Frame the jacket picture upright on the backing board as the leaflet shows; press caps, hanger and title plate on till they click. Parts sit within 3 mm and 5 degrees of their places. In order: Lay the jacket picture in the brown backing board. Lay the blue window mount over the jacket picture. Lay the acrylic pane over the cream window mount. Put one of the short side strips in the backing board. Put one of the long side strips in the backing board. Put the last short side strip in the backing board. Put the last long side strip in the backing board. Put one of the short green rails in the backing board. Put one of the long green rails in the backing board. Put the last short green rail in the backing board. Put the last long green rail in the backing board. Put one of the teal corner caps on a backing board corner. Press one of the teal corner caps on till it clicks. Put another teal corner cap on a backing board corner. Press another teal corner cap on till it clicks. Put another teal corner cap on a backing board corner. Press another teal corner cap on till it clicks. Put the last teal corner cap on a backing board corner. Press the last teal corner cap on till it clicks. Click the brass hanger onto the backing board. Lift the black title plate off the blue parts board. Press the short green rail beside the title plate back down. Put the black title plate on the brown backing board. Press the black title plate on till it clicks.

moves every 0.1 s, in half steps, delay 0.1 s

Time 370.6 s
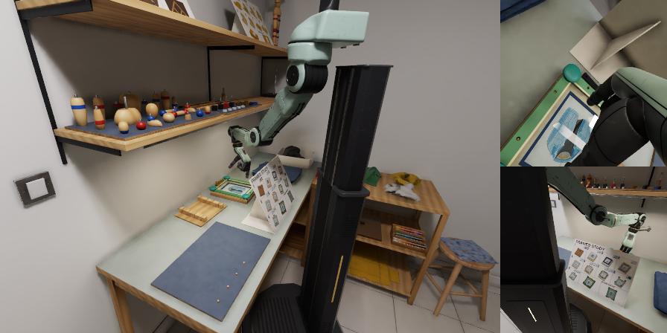C522 R487650600464593499585533459081t519488648i519623649m508552589r487549580e517573533

B500500440
R502500501 B500500438
B500500435
B500500433
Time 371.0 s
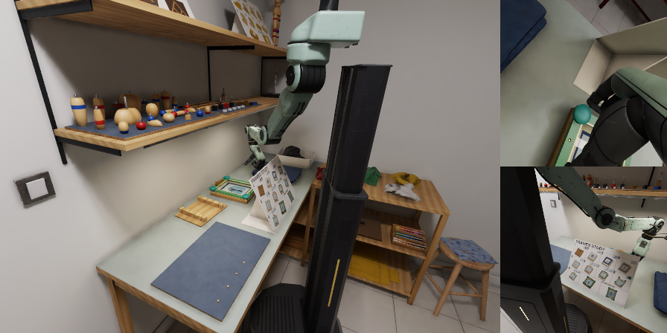C522 R513650613464593506576533444081t519488648i519623649m508552589r487549580e530573541

B500500433
B500500433
B500500434
B500500435
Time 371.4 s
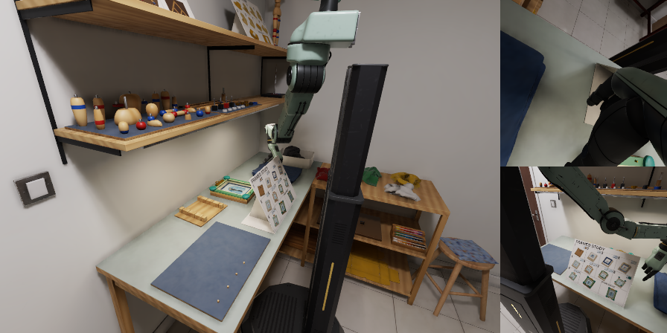C522 R544650621466593513563533429081t519488648i519623649m508552589r487549580e546573548

B500500437
B500500440
B500500444
B500500448
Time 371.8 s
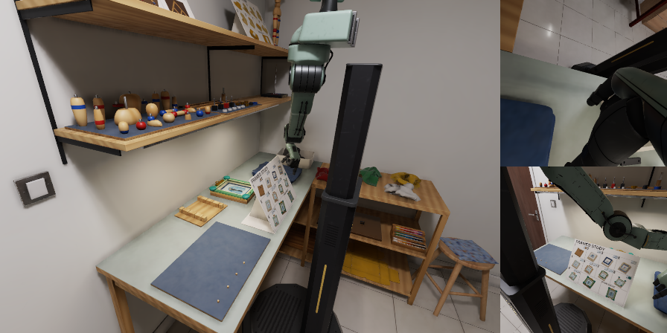C522 R574650623469593519548533418081t519488648i519623649m508552589r487549580e561573551

B500500453
R498498500 B500500458
B500500464
R498500500 B500500470
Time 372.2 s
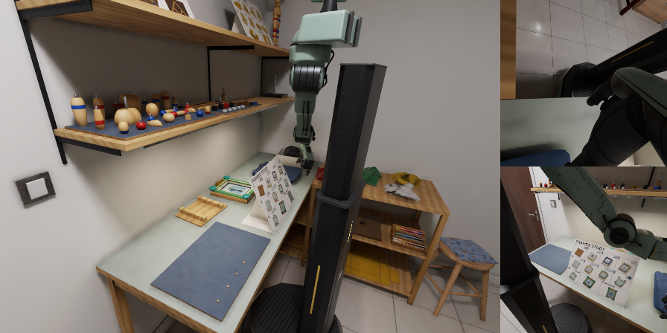C522 R597650621472593524535533412081t519488648i519623649m508552589r487549580e574573551

B500500477
B500500484
R496500501 B500500490
B498500498
